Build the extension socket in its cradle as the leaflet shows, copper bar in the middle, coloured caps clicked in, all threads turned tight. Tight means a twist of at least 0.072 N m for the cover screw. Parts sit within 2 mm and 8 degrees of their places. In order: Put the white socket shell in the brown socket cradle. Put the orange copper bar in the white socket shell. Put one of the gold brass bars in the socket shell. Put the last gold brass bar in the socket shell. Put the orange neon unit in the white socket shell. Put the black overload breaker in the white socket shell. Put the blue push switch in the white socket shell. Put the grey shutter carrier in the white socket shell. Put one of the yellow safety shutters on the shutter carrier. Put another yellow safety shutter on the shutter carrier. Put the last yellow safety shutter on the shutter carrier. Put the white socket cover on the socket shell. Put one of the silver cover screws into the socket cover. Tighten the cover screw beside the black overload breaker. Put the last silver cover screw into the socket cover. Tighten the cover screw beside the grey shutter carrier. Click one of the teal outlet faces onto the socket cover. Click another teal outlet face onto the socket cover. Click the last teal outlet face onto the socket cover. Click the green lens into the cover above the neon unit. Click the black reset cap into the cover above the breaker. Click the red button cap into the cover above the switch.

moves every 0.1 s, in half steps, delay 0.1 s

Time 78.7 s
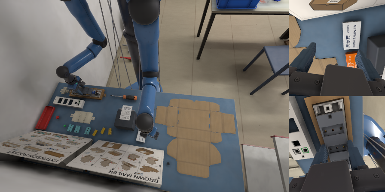C563 R359722376500600500517500598048e405668442 L483706292500600500413500550094e490669369

R500508500
R500504500
R500502500
R500502500500500500500
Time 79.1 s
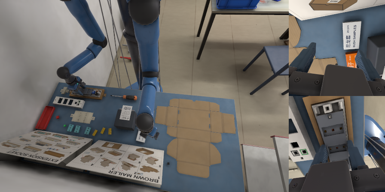C563 R359723376500600500517500598048e405668442 L483706292500600500413500550094e490669369

hold
hold
R500502500500500500510
R500502500500500500507
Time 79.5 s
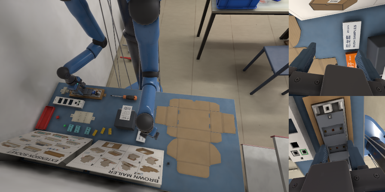C563 R359723376500600500517500598048e405668441 L483706292500600500413500550094e490669369

hold
hold
hold
hold
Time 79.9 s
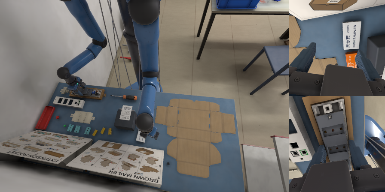C563 R360723376500600500517500598055e405668441 L483706292500600500413500550094e490669369

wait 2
R501482498
R504464493
R519458477500498500500
R534462456
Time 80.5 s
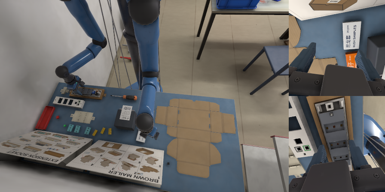C563 R361717374500600500517500599055e404668441 L483706292500600500413500550094e490669369

R547474436500496500500
R558488423499494498500
R561496418499492498500
R563498417500494500500
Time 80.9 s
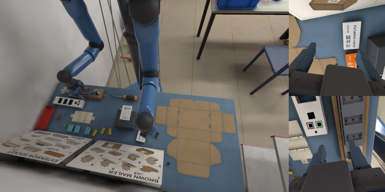C563 R373713358500600500513500599055e398669432 L483706292500600500413500550094e490669369

R563500417500494500500
R563500417499494498500
R563500417499494498500
R563500417499494498500
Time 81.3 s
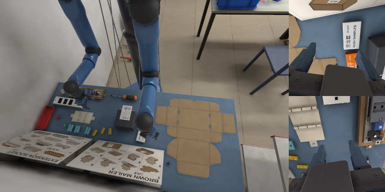C563 R387713340500600501508499600055e396668418 L483706292500600500413500550094e490669369

R561500418498494499500
R561498418498494499500
R561498418500494500500
R563498417500494500500
